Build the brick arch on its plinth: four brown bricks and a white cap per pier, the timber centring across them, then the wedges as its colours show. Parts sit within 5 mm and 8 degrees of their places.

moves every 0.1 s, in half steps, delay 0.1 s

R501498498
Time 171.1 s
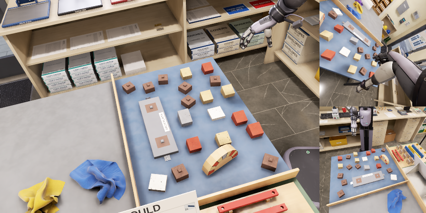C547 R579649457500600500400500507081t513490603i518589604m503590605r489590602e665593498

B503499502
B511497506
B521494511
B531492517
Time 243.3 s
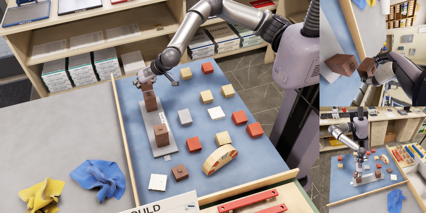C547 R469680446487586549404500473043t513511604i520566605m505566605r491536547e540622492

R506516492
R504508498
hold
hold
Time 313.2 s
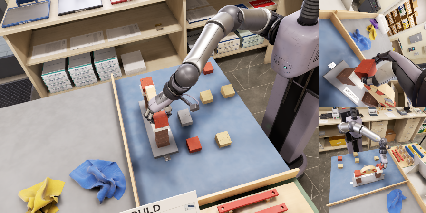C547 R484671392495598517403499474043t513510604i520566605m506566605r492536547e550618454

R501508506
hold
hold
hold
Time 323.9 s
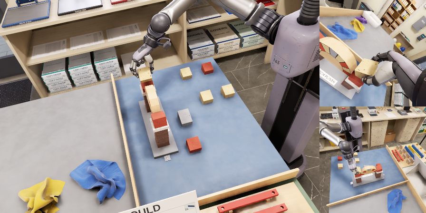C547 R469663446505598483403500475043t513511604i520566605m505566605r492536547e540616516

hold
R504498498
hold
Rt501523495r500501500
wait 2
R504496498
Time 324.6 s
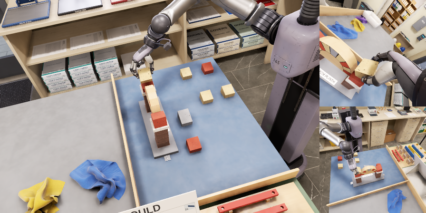C547 R469663446505598483403500475043t512511604i520566605m505566605r492536547e540615516

hold
hold
R507508495
R509520492
R509526489
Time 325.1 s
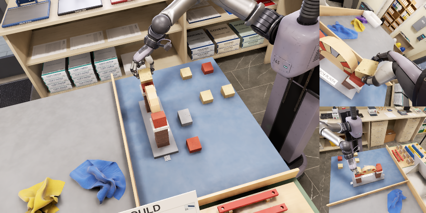C547 R470665445505598483403500475043t512511604i520566605m505566605r492536547e540616515

R506522489499502502500e494510501
R505516494
R504508495
R504502498500500500500
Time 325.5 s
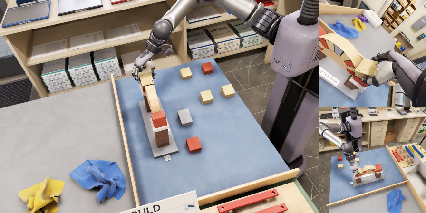C547 R470669444504598483403500476043t512511604i520566605m505566605r492536547e539617515

hold
hold
Rt501517498i499491499m500492498
R501496498t500506500i500497500m500497500
R501494498t500499500i500501500m500501500
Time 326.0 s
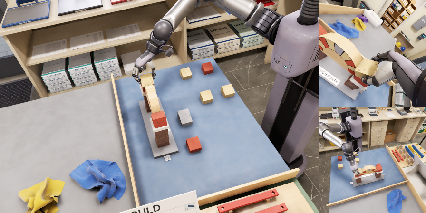C547 R470669444504598483403500476044t512510605i520566605m505567605r492536547e539617515

R503490500t500498500i500502500m500502500
R503472500t500498500i500504500m500503500
R506450499t500497500i500504500m500504500
R514424501500496500500t500494500i500506500m500506500r500498503
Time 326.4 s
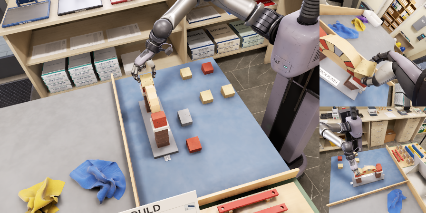C547 R470665444504598483403500476050t512508605i520570605m505570606r492536547e540616515

R530410504502488501500t501495500r500499504
R555430511504470501500t501497500r500499504
R579464518506448502500r500499505
R587496520507432504500e516536572
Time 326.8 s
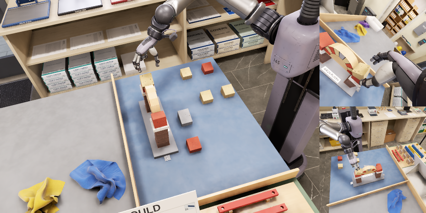C547 R480653446506599486410500457059t513503605i520575605m505575606r492534553e543613521

R586514518506422505500r500499503
R583524516506418505500t500501500
R583530516506418505500
R581532515506418508500
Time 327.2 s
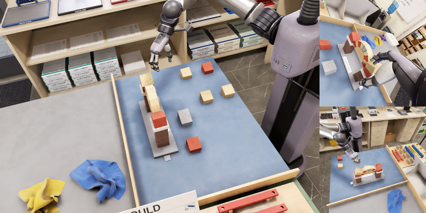C547 R492657449508599493435499424059t513503605i520575605m505575606r492534555e545621532

R580534516506418508500
R580536516504416508500
R578538515504416508500
R578538515501416508500
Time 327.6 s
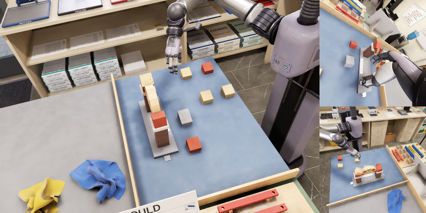C547 R506663452505600499479500402058t513504605i520575605m505575606r492534555e547628537

R577540516501418508500
R577540516498418509500
R577540516498418509500
R577542516498418509500
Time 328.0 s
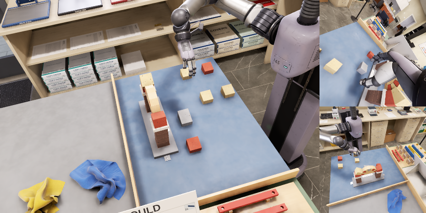C547 R519670455499600499527499404058t513504605i520575605m505575606r492534555e547633540

R575542515498418509500
R574542517496418507500
R574542517495416506500
R574544517493416505500
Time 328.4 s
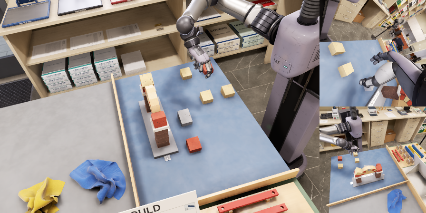C547 R531678458495600496569500428058t513504605i520575605m505575606r492534555e547635541

R574546517493418505500e493512496
R571546517492418504500e489512491
R571546517492418504500e487508487
R569548517492418501500e484506482
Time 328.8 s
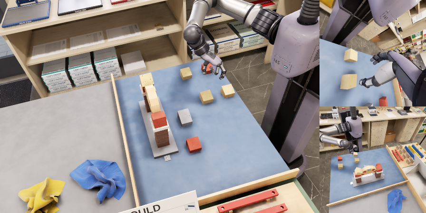C547 R543686461496599489595500469058t513504605i520575605m505575606r492534555e545637539

R569548517492418501500
R565548515492424501500
R560546512493434499500
R548544511496454499500
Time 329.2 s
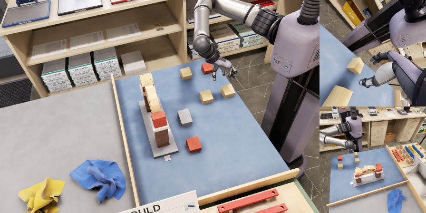C547 R555694464502599484599500514058t513504605i520575605m505575606r492534555e542637535

R538540508498474499500
R525528505
R512518502500496500500
R506508499
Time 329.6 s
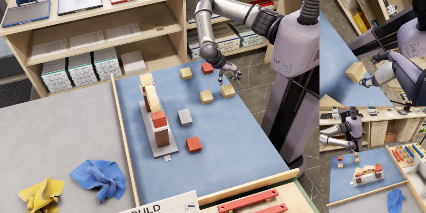C547 R560700465504599483597500526058t513504605i520575605m505575606r492534555e541638534

hold
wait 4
R498500499
hold
hold
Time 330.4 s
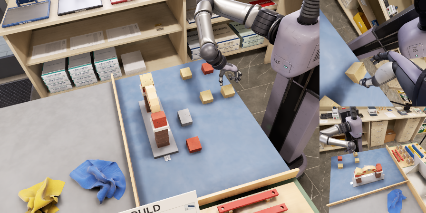C547 R560700465504599483597500526058t513504605i520575605m505575606r492534555e541638534

R501500498
hold
hold
R501524498
R501550496
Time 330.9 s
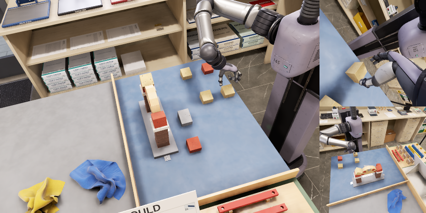C547 R559701465504599483597500526058t513504605i520575605m505575606r492534555e541638533

R501564496
R501560496499500502500t500504500i500496500m500496500
R501544498t500512500i500489500m500488500
R501526498i500489500m500488500
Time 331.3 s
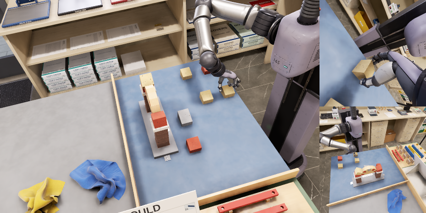C547 R559712464504598483597500525049t513508605i520570606m505570606r492534555e539641531

R501512498t500511500i500488500m500487500
Rt500504500i499499500m500499499
Rt501513498i499497499m500496498r500500498
Rt502522496i499493498m500492497
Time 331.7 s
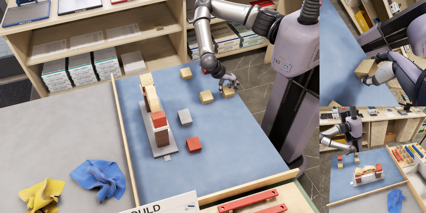C547 R559713464504598483597501526044t513510605i520567606m505566605r492534555e538641530

Rt502522496i499491498m500490497r500500497
Rt502523495i499488498m500488497
Rr500500498
Rt502522496r500500498
Rr500500498
hold
Rr500500498
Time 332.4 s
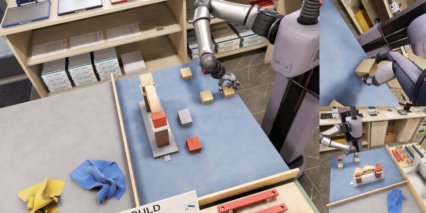C547 R559713464504598483597501526043t513511604i520566605m505566605r492534550e538641530

R501498498
R500482497
R495462493500504500500r500501499
R481442482503520500500
R468432469504538501500
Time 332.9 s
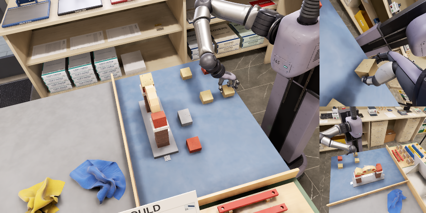C547 R558708463503598483597501522043t513511604i520566605m506566605r492535548e539639531

R461434463507558501500e512490517
R459444461507572501500r500501499
R461452463508582499500
R461456463508584496500
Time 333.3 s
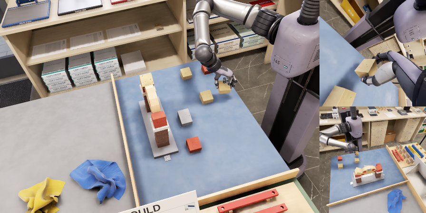C547 R552699458498599487599501490043t513511604i520566605m506566605r492535547e541638534

R462458461508586496500
R462460461507586495500
R462460461507586495500
R461460463506584492500
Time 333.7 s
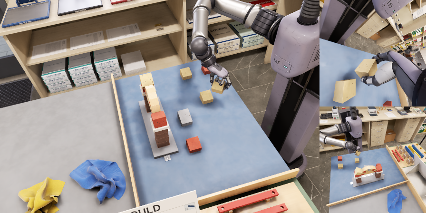C547 R545692452495600493582500443043t513511604i520566605m506566605r492536547e543636536

R461460463506584492500
R459460461505584491500
R459460461504586493500e504482498
R459460461502586491500
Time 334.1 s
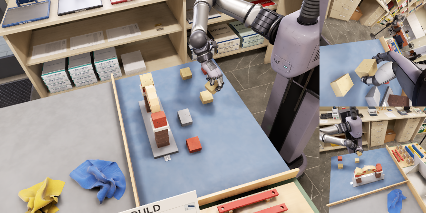C547 R538686446498600499544500410043t513511604i520566605m506566605r492536547e544633537

R459462461502586491500
R459462461500586490500
R459462461498586490500
R459462461496586492500
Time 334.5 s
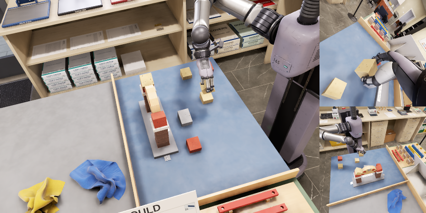C547 R530680440503600500495500400043t513511604i520566605m506566605r492536547e545626534

R461462463496586492500e501448467
R459464461495586491500
R459464461494586492500
R459466461492586494500
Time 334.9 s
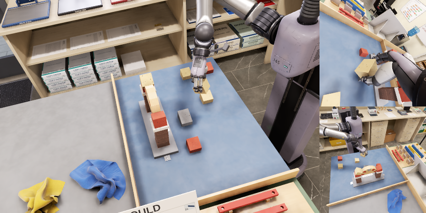C547 R523674433508600495447500415043t513511604i520566605m506566605r492536547e545617527

R459464461492586494500
R458464460491584495500e504448429
R451460455491578495500
R442456445491568498500
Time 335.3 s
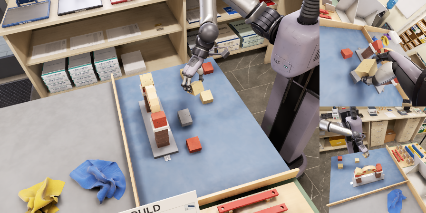C547 R514667426507599487410500456043t513511604i520566605m506566605r492536547e545607515

R426450429494546498500
R413446416e486496401
R402450408t500523496e477516396
R398460407e475530389
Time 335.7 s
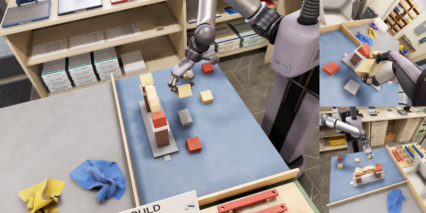C547 R502660414505599483403500474043t513511604i520566605m506566605r492536547e543605498

R402482412e478542391
R413506426e480552401
R438526452
R462536477
